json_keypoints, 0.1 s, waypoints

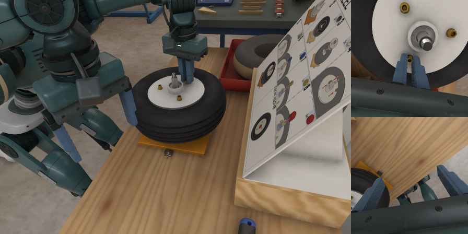R 460 -311 256, 1 0 -100, -50 -87 -1, 97. L 501 27 158, 0 0 -100, -95 31 0, 10. Base. Camera 685 -541 529, -29 70 -65, 95 30 -10
{"right": {"points": [459.4, -311.1, 375.5, 489.6, -260.2, 255.9, 431.3, -361.6, 255.2]}, "left": {"points": [500.9, 27.3, 277.7, 486.7, 31.6, 157.7, 515.0, 22.4, 157.7]}, "base": [0.0, 0.0, 0.000]}

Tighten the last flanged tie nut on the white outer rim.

{"right": {"points": [459.3, -310.7, 375.8, 489.5, -259.8, 256.1, 431.1, -361.2, 255.5]}, "left": {"points": [501.1, 27.7, 277.7, 495.7, 35.6, 157.6, 506.1, 18.5, 157.7]}, "base": [0.1, 0.0, 0.000]}
